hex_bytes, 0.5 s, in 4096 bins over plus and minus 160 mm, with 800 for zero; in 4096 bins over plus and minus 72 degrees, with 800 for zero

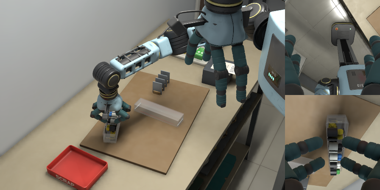R -110 930 1052, 2 99 16, -100 0 10, 24, tips 19 -20 109, 19 20 109, -19 20 109, -19 -20 109. L 126 406 578, 0 100 0, -32 0 95, 112, tips 19 66 131, 19 -66 131, -19 -66 131, -19 66 131. Base. Camera 1040, 0 61 79, 100 0 0

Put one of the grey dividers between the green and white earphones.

7C780868A800800800C7D800800800800800800800800800800800800800800800800800800000800800800800800800800800800800800800800800800
